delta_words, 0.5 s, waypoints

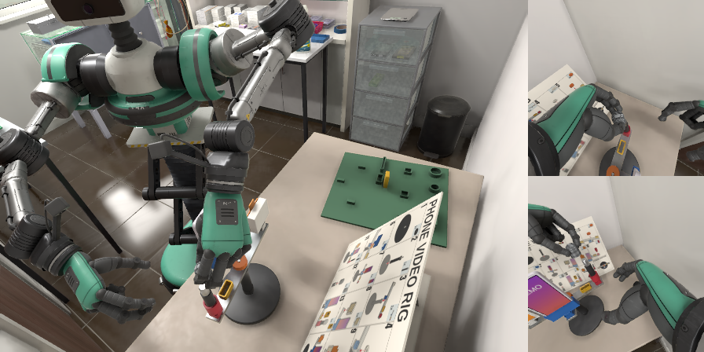R -292 509 281, 72 64 26, 33 1 -94, 72, tips 14 3 124, 24 90 126, 6 91 125, -10 40 66, -21 39 60. L -156 435 261, -44 89 -13, -29 0 96, 20, tips 15 -28 124, 24 -62 125, 6 -64 126, -10 -43 56, -22 -42 51. Base. Camera 721, -8 68 73, 99 12 0

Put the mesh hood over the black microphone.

R right 0t500500500i500500500m500500500r500500500l501500499 L left 10 down 5 near 8 cw 3 close 15t500490498i500503499m500506498r500500500l500500500 B500500500
